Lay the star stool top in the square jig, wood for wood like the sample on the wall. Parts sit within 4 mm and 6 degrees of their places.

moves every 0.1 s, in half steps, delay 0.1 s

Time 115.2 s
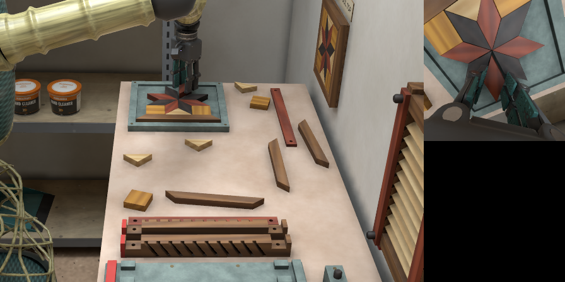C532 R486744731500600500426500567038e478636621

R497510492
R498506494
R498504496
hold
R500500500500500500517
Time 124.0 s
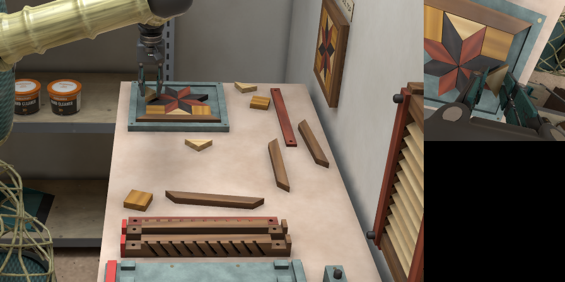C532 R461741717500600500400500495033e477629610

R504518500
R504512502
R504508502
R502506502
R502504500
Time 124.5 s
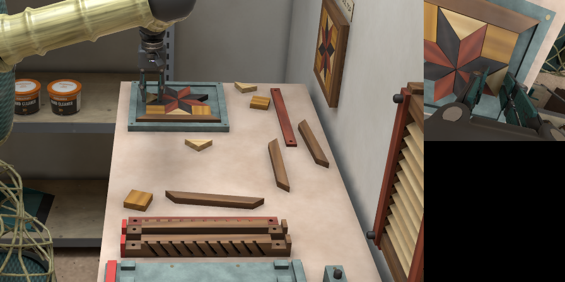C532 R462745717500600500400500495033e478632611

hold
R500500500500500498518
hold
hold
hold
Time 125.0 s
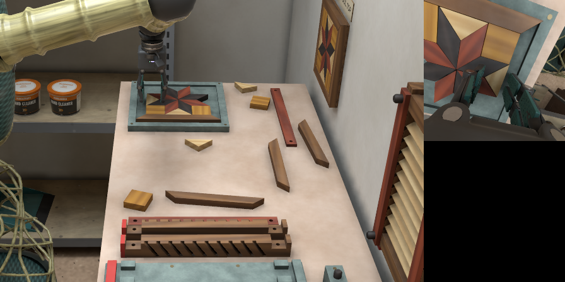C532 R462746717501600500400500495051e478632611

hold
hold
R499486488500494500515
R500472472500488500500
R500474448500482500500
R500486428500476500500
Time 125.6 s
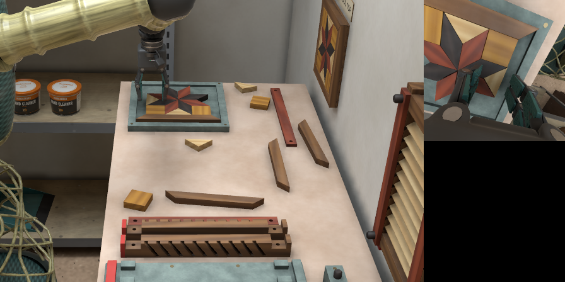C532 R462742712501600500401501489066e477629604

R501496410500474500500
R502500400500472500500
R499500396498472500500
R499498396498472502500
R499500396498472502500
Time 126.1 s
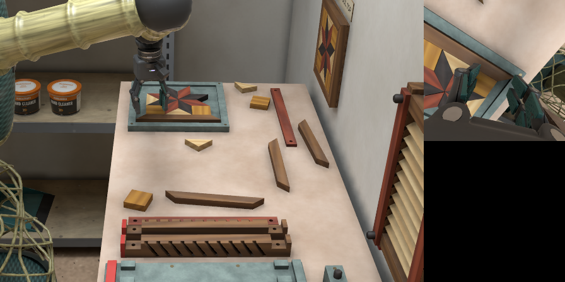C532 R462741689501600500406501466066e475627583

R501500396498472500500
R501500396498472500500e469504394
R500500398498472500500e465510391
R501500396498472500500
R501500396498472500500
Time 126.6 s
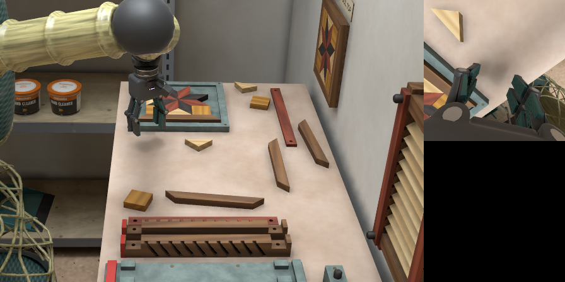C532 R462741660501600500419501442066e467628553

R501500398498472500500
R500500398498472500500
R499500396498474500500e431522391
R501500396498474500500
R501498398498472500500
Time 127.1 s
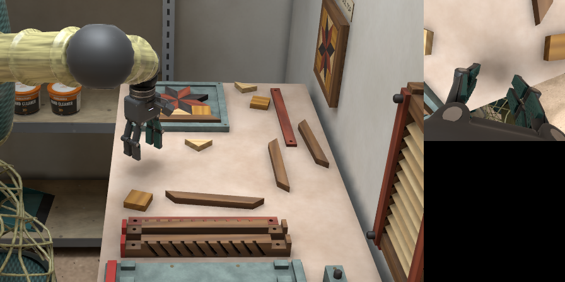C532 R462741627500600500439500421066e445634516

R502500400498472500500
R502504402498472500500
R502510405498472500500
R501514422498476500500e429544440
R501516442498480500500
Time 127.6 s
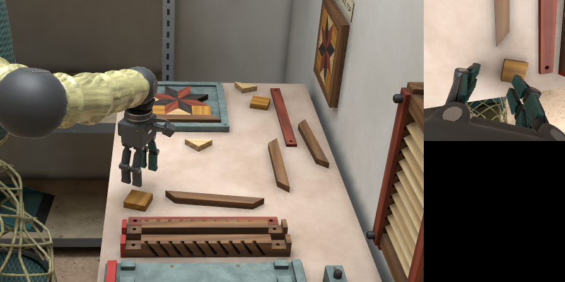C532 R462743600500600501463501407066e421644493

R501512466498486498500
R503506484498492498500
R501502494
hold
hold
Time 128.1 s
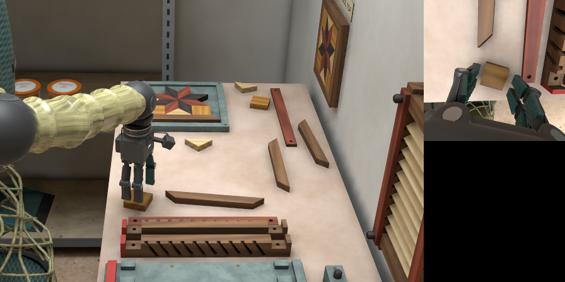C532 R462745593500600500472500404066e416647489

hold
hold
hold
R500500502
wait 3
R498510502
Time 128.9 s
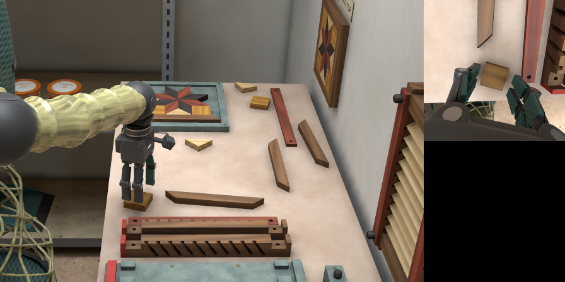C532 R462745593500600500471500404066e417647489

R498522502
R500522502498500502500
R500518500
R498510500
R498504502
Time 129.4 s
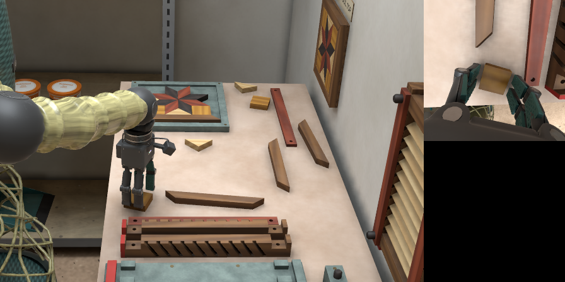C532 R462750594499600499471499404066e419647491

hold
hold
R500500500500500500485
hold
hold
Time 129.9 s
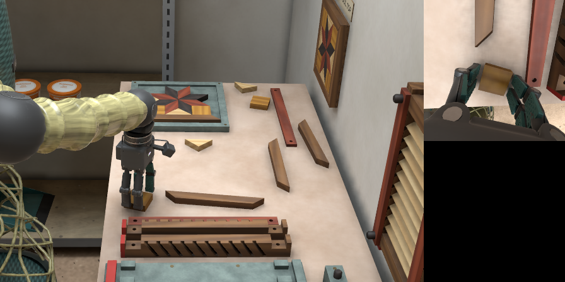C532 R462750594499600499471499404054e420648491

hold
hold
R500498502500500500496
hold
hold
R500500500
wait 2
R500484502
R500468504
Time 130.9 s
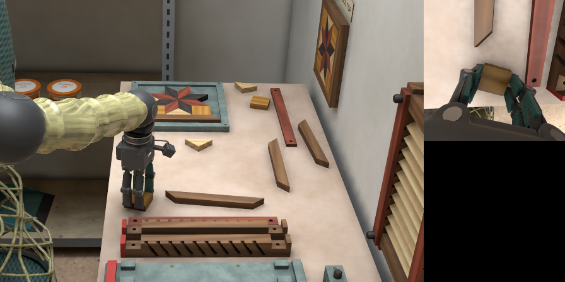C532 R462750594499600499471499404054e420647491

R499456516500498500500
R499450530
R499458556500496500500
R499472580500492500500e571458560
R500488596500492502500e589458581
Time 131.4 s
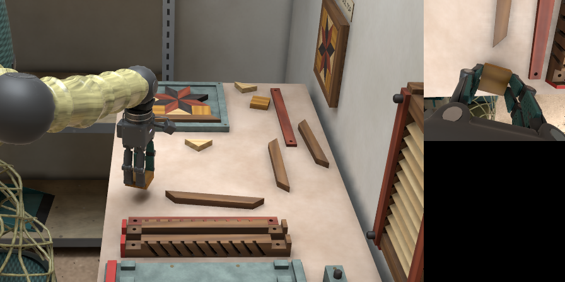C532 R462739603500600499474499403054e423641495

R501498604500494502500e594458593
R499500608502494500500e591466603
R499500610502492500500e585472603
R499500608502492500500e577478606
R501500608502494500500e569480607
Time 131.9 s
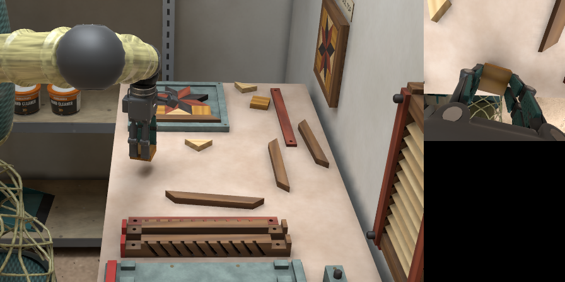C532 R462738635499600499482499402054e453628528

R501500608502494500500e563488607
R501500608502492500500e557492608
R501500608502492500500e551498606
R501500608502494500500
R501500610502494500500
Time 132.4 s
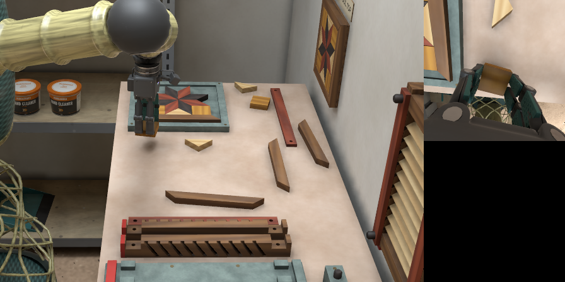C532 R462738662499600499488499401054e466626552

R503500608502492500500
R501500608500492500500
R501500608502494498500
R501500608502494498500
R501498608502492500500
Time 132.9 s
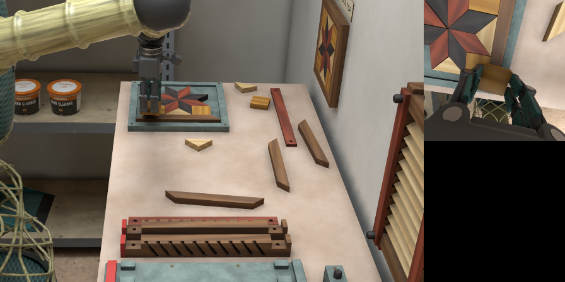C532 R463738696500600499495499400054e476627589

R501500606502492500500
R503500608502494500500
R503500604502494498500
R500500596502492498500
R500504578
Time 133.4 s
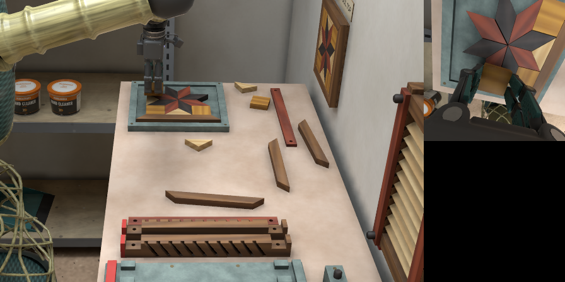C532 R463738725500600499502499400054e477631616

R503510560500496500500
R503510536502496500500
R501508518
hold
hold
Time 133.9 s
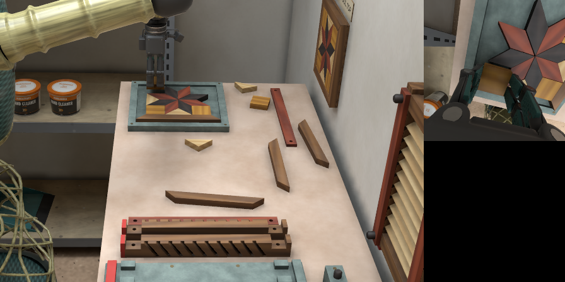C532 R463740734500600500504500400054e477635625

hold
hold
hold
R500500498
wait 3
R498508500
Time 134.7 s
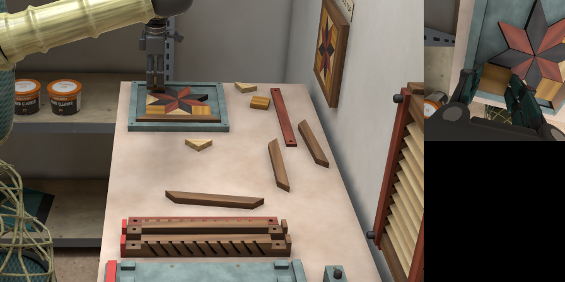C532 R463740734500600500504500400054e477635624

R498518500
R500522500500498500500
R502518498
R502514496
R502510496
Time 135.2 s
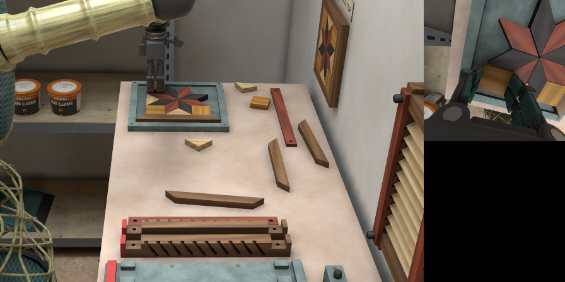C532 R463745733500600500505500400054e477637625

hold
R500502500
hold
R500500500500500500517
hold
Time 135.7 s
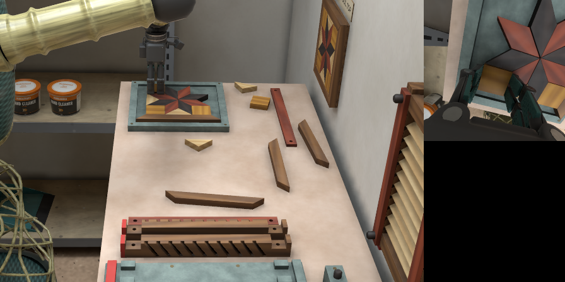C532 R464746733500600500505500400059e477638625

hold
hold
hold
hold
R505486488500500500473
R512472473
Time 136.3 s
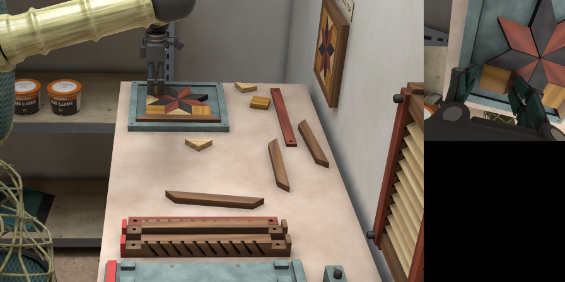C532 R464745732500600500505500400071e478637623

R522474450500502500500
R532484431
R541492414
R544498406500502500500
R546500402
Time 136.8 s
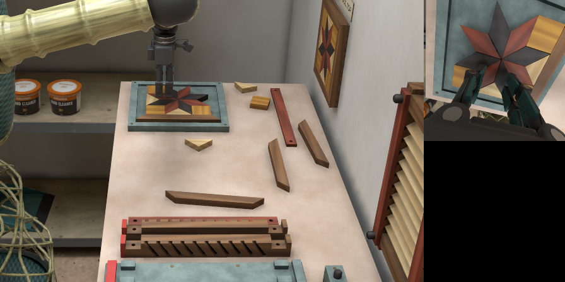C532 R472741715500600500504500400044e478634608

R546500402
R546500404498502500500
R546500404
R546500402
R546500402500502500500
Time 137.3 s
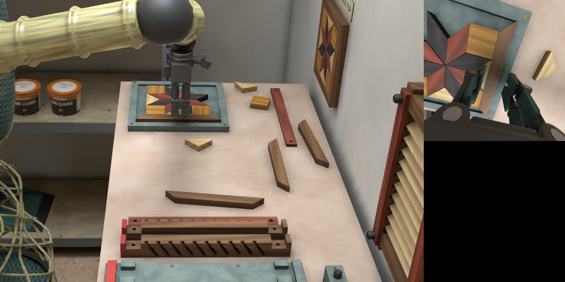C532 R486741684500600500503500400044e476633576

R545502408
R541506414498502500500
R534512429
R526516446
R515512469
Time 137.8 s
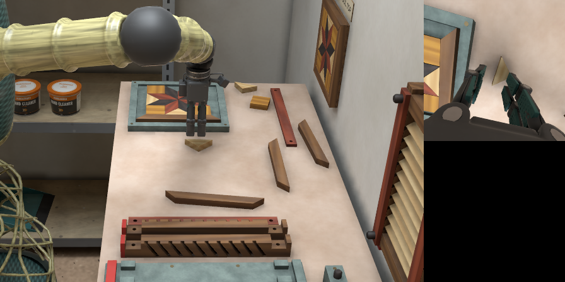C532 R496743664499600500501500400044e472634558

R507506485
R502504496
hold
hold
hold
hold
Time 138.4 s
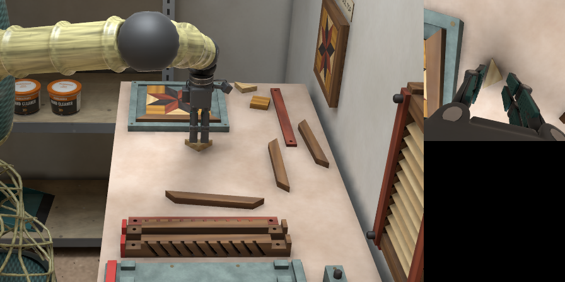C532 R497745660500600500501500400044e471636555

hold
hold
R498498502
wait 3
R500512500
R500524502500502500500
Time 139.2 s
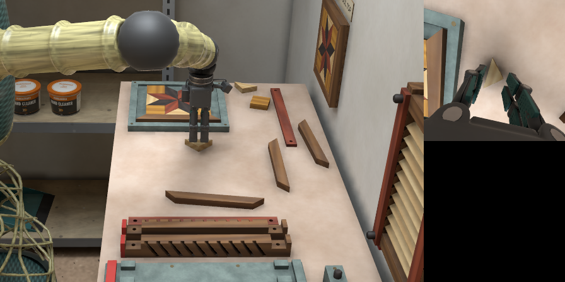C532 R497745661500600500501500400044e471636555

R500526502
R502518500
R500510500
R500506500
hold
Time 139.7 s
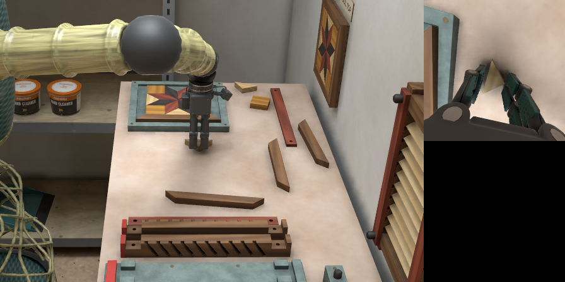C532 R497750661500600500500500400044e472638557

hold
R498498500500500500485
hold
hold
R500500502
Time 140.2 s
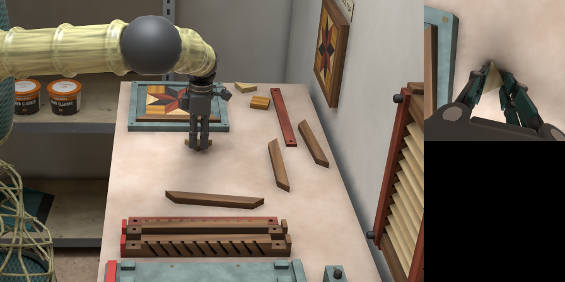C532 R497750661500600500500500400033e472638556

hold
R500500500500500500496
R500500500
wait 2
R500486500
R498470504e495492492
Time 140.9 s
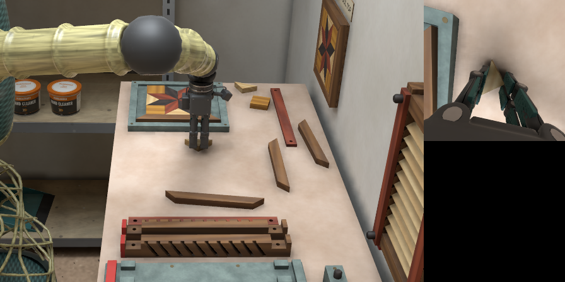C532 R497750661499600500500500400033e472638556

R495454514
R492450529
R489458555500498500500
R482472578
R480488592
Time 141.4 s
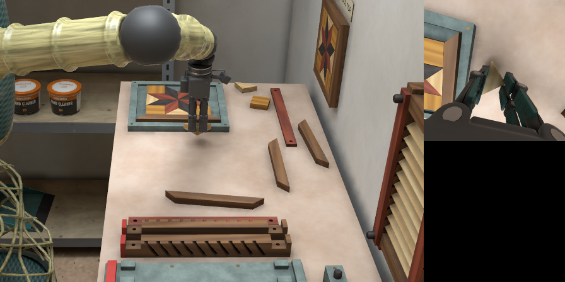C532 R495738670500600500501500400033e473633564

R476496600500498500500
R474500602
R475500604
R476500602502498500500
R476500602
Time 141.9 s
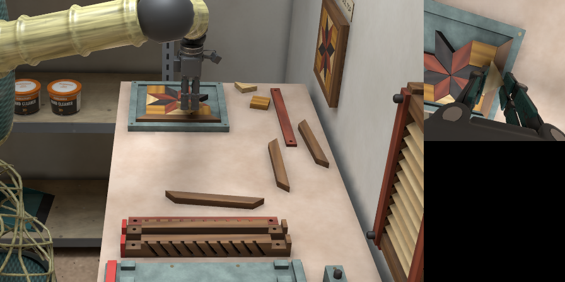C532 R489737698499600499502499400033e478633591

R476500602
R474500602500498500500
R476500598
R480500594502498498500
R482506576
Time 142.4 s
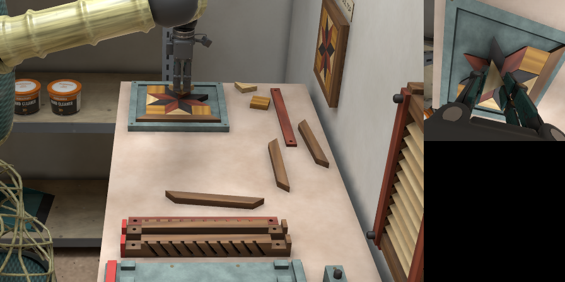C532 R483738724499600499504499400033e479635612

R487510557
R493510533
R495506516
R499502506
hold
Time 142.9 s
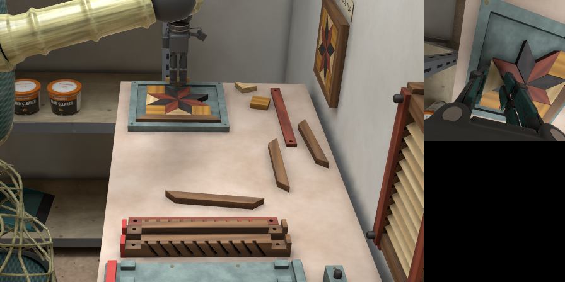C532 R480740738500600500504500400033e477638626

hold
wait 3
R500500498
hold
hold
hold
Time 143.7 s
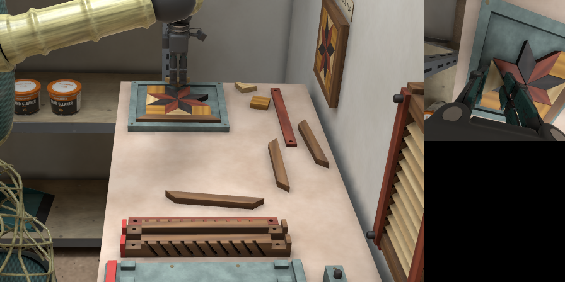C532 R480740737500600500504500400033e478638625

R500508500
R500518500
R500522500
R500520498
R498514496
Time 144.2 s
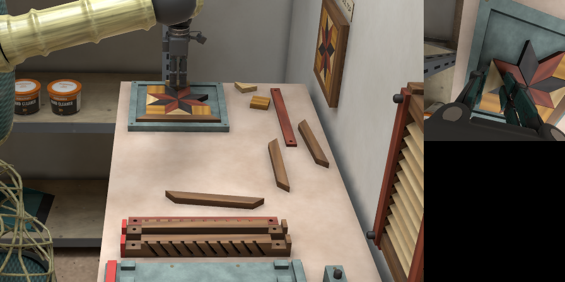C532 R480743737500600500504500400033e478641626

R498510496
R500506498
hold
R500500500
R500500500500500500518
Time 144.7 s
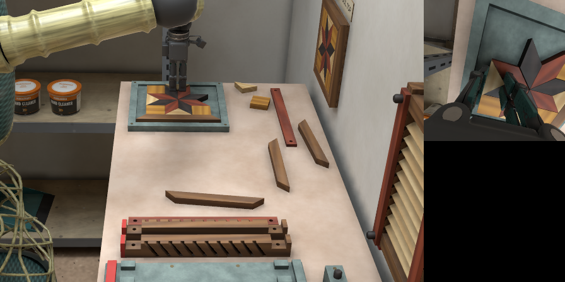C532 R480746737500600500504500400033e478641626

hold
hold
hold
hold
hold
R512486497500502500515
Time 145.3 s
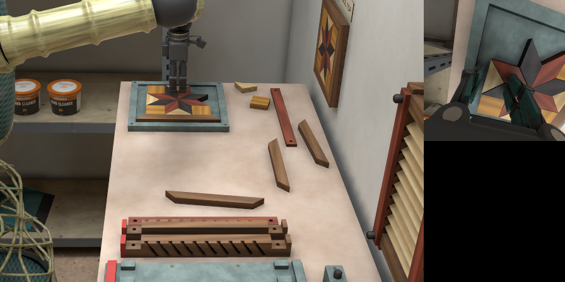C532 R480746737500600500504500400051e478641626

R528472496500504500500
R549476492500508500500
R569488490500510500500
R589496489500510500500
R599500486500512500500
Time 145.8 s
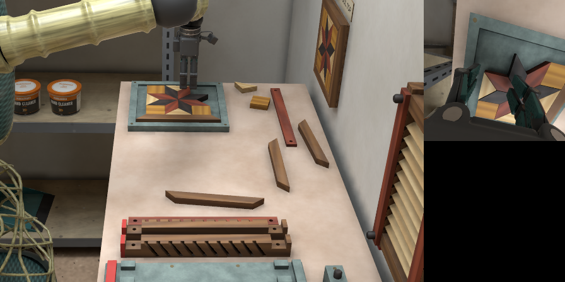C532 R491741735500600500499500400066e479641623

R603500483500512500500
R601500484500510498500
R601500486500512498500
R601500488500512498500
R599504486500510498500
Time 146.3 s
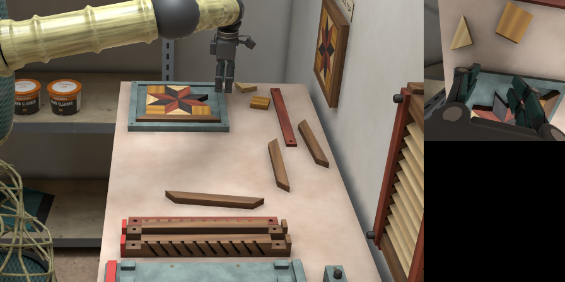C532 R522741730499600500487500401066e480649623

R591510486500510498500
R575514490500510498500
R556516493500510498500
R534512497
R516508499500502498500
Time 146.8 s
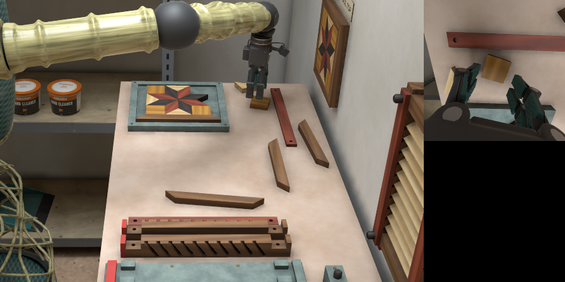C532 R541744727499600500478499402066e480656628

R506504500
hold
hold
hold
R498510500
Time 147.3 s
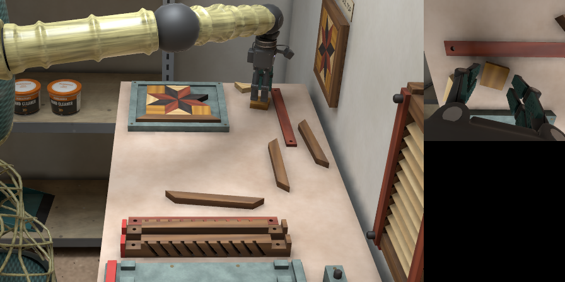C532 R544745726499600500477499403066e480658629

R498522500
R500524500
R500518500
R498510500
R498504500
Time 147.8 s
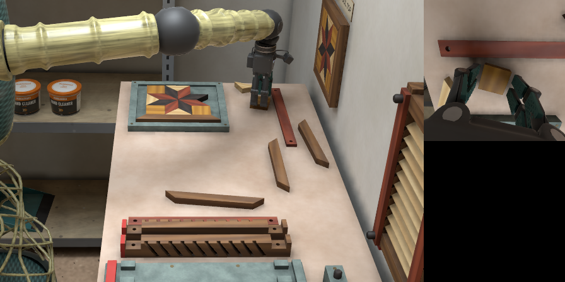C532 R544750726499600500477499403066e480660629

R500502500
R500502500500500500485
hold
hold
hold
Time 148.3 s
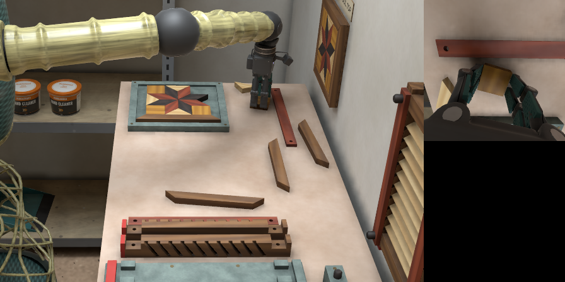C532 R543750726500600500477499403054e480661630

hold
R500498500500500500496
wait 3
R498484500
R496468500
R488454503500498500500e498464496
